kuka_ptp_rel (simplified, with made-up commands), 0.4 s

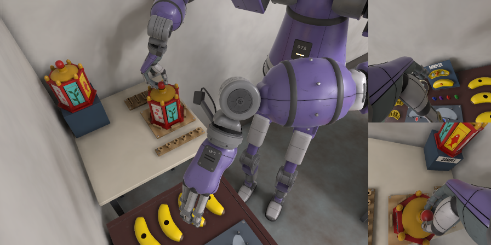R joints -32 68 30 126 53 -89 87, 261 -419 986, -15 32 -94, 42 -84 -35, 22, tips 14 28 124, 23 65 125, 6 64 125, -10 43 56. L joints 99 13 -93 69 -120 69 -116, 604 -7 1116, 0 0 -100, -100 0 0, 96, tips 15 12 123, 21 -106 124, 4 -106 125, -13 -107 122. Torso joints 538. Base. Camera 812 148 1632, -50 -43 -75, -58 81 -8

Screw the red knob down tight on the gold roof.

R: PTP_REL {A1 13.02, A2 3.18, A3 -13.40, A4 -2.58, A5 7.18, A6 -12.56, A7 51.18}
R: GRIP(6.5)
R: SET_thumb({thumb_x 0.8, thumb_y 2.9, thumb_z -1.1})
R: SET_index({index_x -0.2, index_y -1.5, index_z 0.1})
R: SET_middle({middle_x 0.0, middle_y -1.3, middle_z -1.0})
L: PTP_REL {A1 -0.25, A2 -0.13, A3 -0.08, A4 -0.28, A5 0.03, A6 -0.15, A7 -0.09}
SET_torso({t1 0.8})
